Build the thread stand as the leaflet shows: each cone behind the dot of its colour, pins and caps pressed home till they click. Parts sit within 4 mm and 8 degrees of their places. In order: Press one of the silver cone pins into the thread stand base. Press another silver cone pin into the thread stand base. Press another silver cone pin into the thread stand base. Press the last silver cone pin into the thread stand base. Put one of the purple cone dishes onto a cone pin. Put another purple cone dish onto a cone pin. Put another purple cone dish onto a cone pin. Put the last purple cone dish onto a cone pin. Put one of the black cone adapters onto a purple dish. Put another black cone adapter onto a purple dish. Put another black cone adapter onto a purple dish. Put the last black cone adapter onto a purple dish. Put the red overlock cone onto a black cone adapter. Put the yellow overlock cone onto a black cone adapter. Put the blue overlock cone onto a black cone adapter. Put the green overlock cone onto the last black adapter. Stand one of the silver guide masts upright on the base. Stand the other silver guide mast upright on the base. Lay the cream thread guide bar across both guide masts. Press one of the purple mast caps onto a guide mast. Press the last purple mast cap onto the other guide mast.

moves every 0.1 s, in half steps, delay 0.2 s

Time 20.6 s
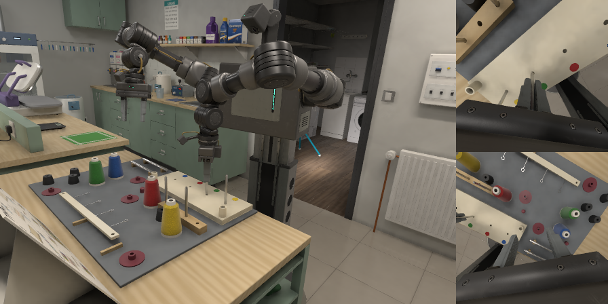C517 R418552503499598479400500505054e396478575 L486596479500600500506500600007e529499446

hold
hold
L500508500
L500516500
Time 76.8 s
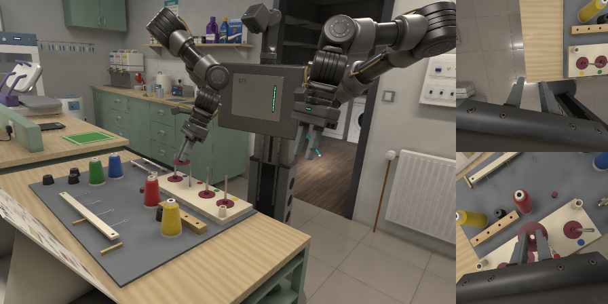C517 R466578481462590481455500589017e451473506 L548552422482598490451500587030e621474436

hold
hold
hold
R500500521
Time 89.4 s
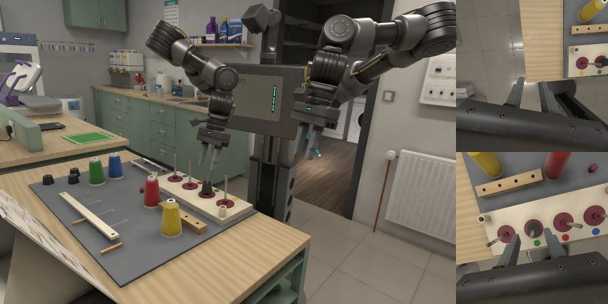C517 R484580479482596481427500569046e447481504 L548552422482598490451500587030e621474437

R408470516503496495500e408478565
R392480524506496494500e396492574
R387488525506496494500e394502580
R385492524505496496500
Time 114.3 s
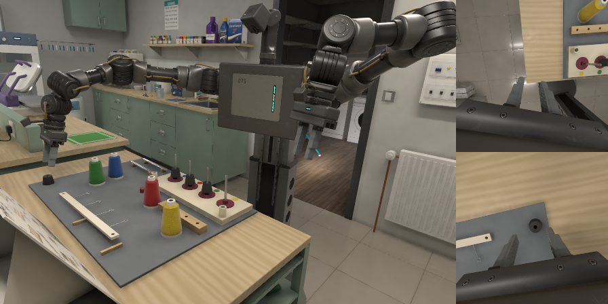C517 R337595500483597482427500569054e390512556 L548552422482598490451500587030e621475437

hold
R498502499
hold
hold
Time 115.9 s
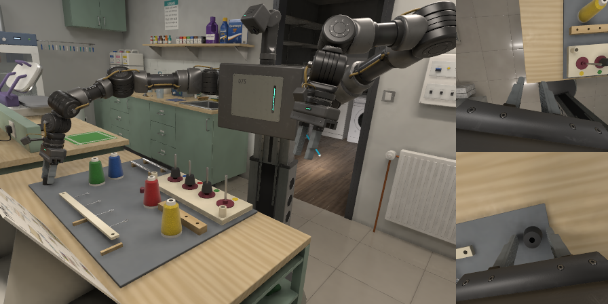C517 R335611500482597481427500569054e391522553 L548552422482598490451500587030e621475437

R502500501500500500464
hold
hold
R504474500
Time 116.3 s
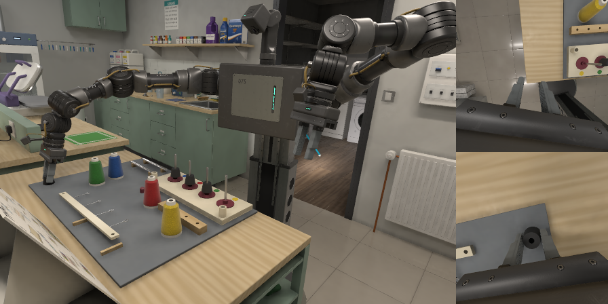C517 R336611500482597481427500569032e391522553 L548552422482598490451500587030e621475437

R514448499
R536428493
R561428491
R581434487
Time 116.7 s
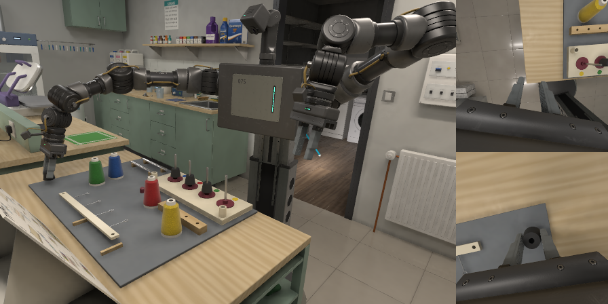C517 R339603499482597481427500569032e390516558 L548552422482598490451500587030e621475437

R597446484
R606456480
R609464482
R612470481
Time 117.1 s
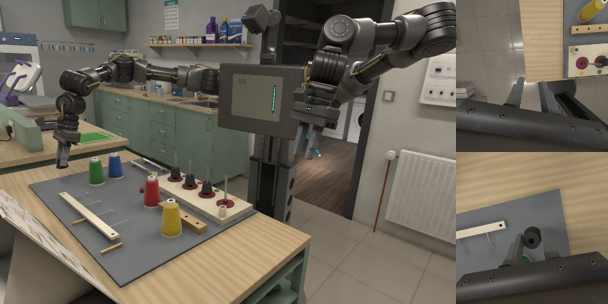C517 R357591496481596481427499569032e389508565 L548552422482598490451500587030e621475437

R615474480e506474490
R615476480
R613480479
R614484478
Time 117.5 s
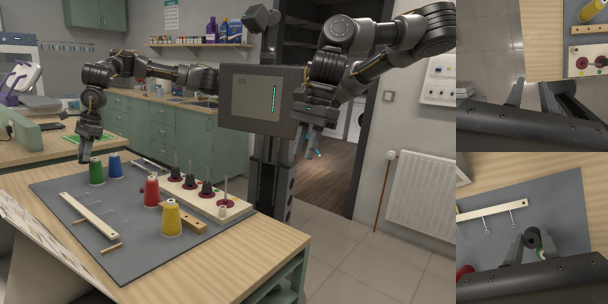C517 R380585492481596481427499569032e390503564 L548552422482598490451500587030e621474437

R616486479e522462450
R615486480e528456442
R617486481e535452435
R615488480e540458431
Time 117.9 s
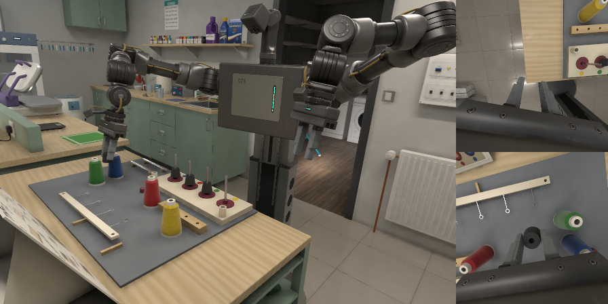C517 R403582488481596481427500569032e394496554 L548552422482598490451500587030e621474437

R615490480e547460426
R612492481e550472425
R615492480e557474420
R616492479e572460419
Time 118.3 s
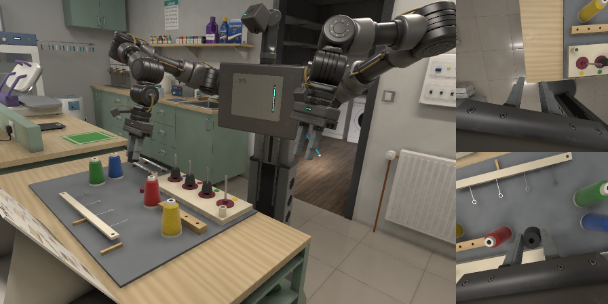C517 R426579484482596481427500569032e403489539 L548552422482598490451500587030e621474437

R616492479e581460419
R615494480e582470425
R614496482e583482428
R612496481
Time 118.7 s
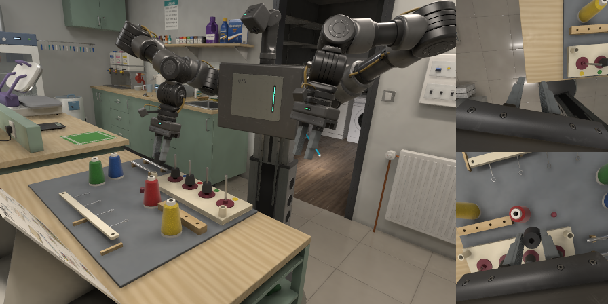C517 R450578480482597481427500569032e419482523 L548552422482598490451500587030e621474437

R615496480
R615498480
R612498481
R602498482
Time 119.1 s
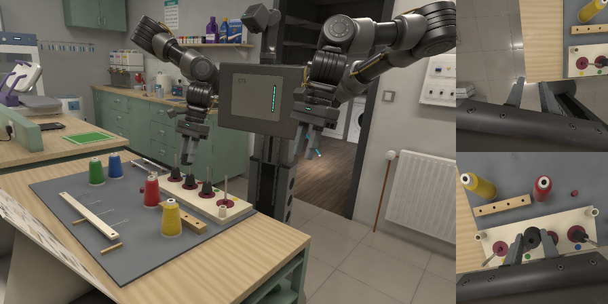C517 R473577476482597481427499569032e438480509 L548552422482598490451500587030e621474437

R584498486e577496470
R556500491
R532500496
hold
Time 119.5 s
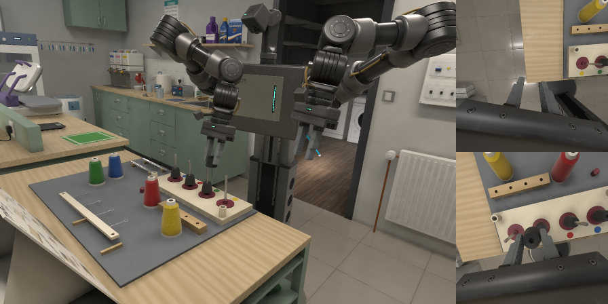C517 R491577473482597481427499569032e454480502 L548552422482598490451500587030e621474437

R502500501
hold
hold
R512500486
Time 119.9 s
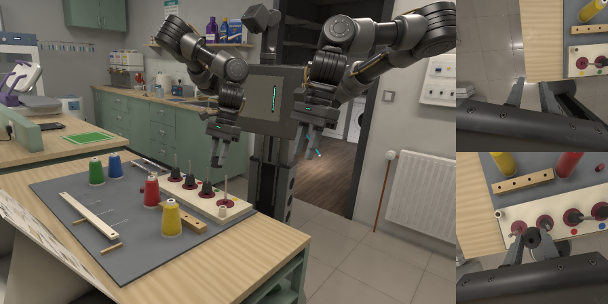C517 R493577473482597481427500569032e455480501 L548552422482598490451500587030e621474437

R523500472
R531502462
R528502463
R526504467
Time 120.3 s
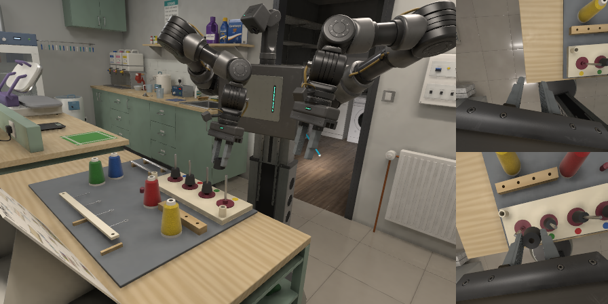C517 R497577468482597482427499569032e459481500 L548552422482598490451500587030e621474437

R521504475
R513508485
R506512494
R501514498
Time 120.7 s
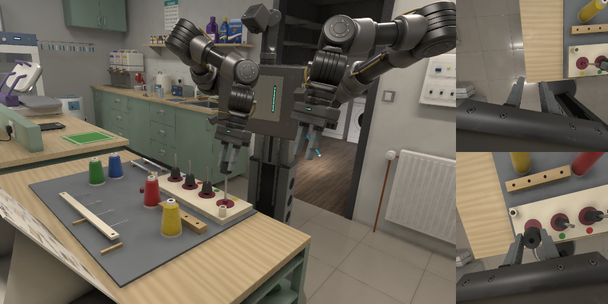C517 R501579463482597482427499569032e465483497 L548552422482598490451500587030e621474437

R499516502
R499528502
R499544502
R500562500
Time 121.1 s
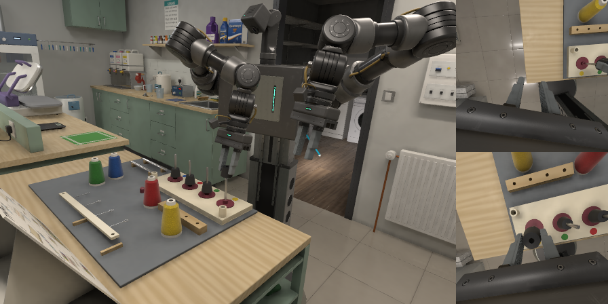C517 R501583463482597482427500569032e465486496 L548552422482598490451500587030e621474437

R502572501e508548482
R501572503e507550483
R499560502e507542488
R499542502
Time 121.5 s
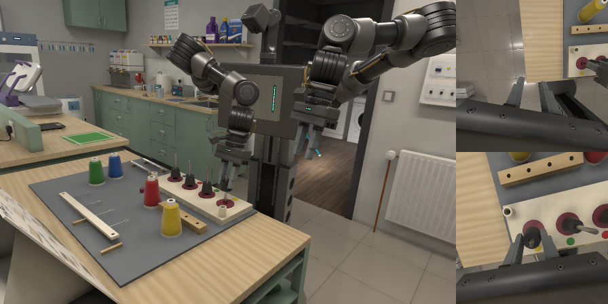C517 R501596463482597482427499569032e466496493 L548552422482598490451500587030e621474437

R500524500
R502510501
hold
R500502500
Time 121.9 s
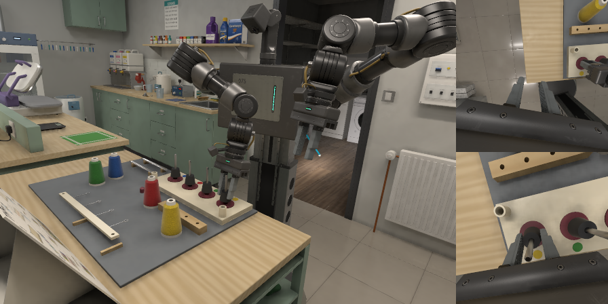C517 R501602463482597481427500569032e467500492 L548552422482598490451500587030e621474437

hold
hold
R500502500500500500514
hold
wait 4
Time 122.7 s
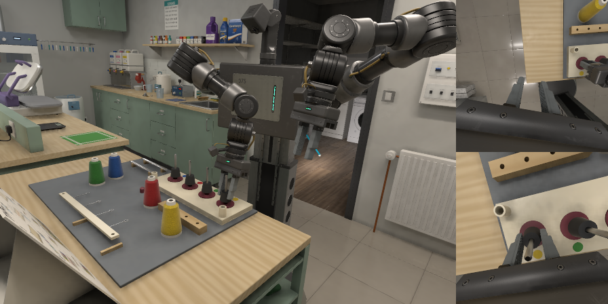C517 R501602463482597481427500569039e467500492 L548552422482598490451500587030e621474437

hold
hold
R500484500
R500458500
R499428502
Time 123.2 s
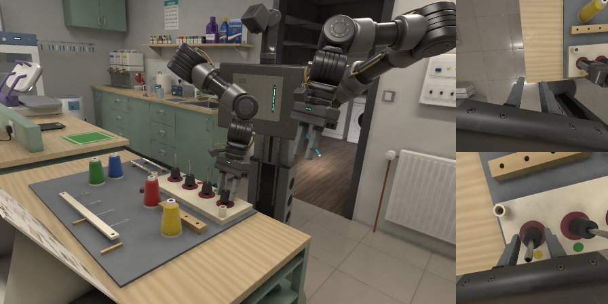C517 R501602463482597481427500569046e467500492 L548552422482598490451500587030e621474437

R499406502
R497404501500500500504
R493416500
R478436501504500498500
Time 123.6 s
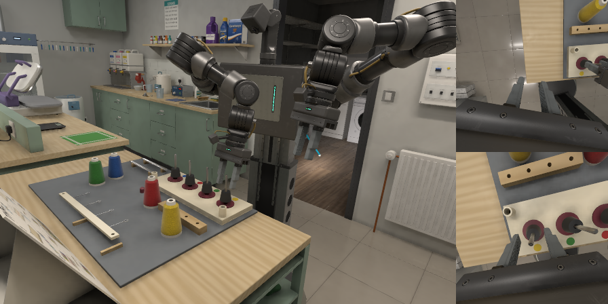C517 R501587463482597481427500569046e465488496 L548552422482598490451500587030e621474437

R454454504505500496500e452462528
R428472505507500492500
R406482506509500492500
R397494508509500492500
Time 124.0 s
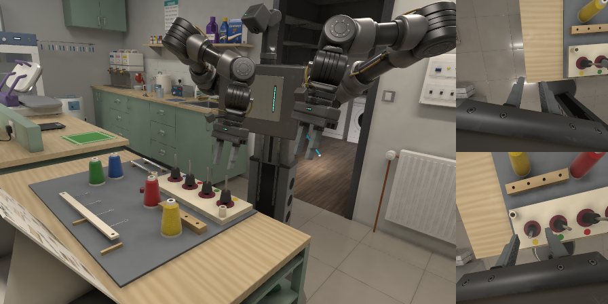C517 R495575463484597483427500568050e455480501 L548552422482598490451500587030e621474437

R394500508509500492500
R395506507509500492500
R397508508509500492500
R397510508509500492500
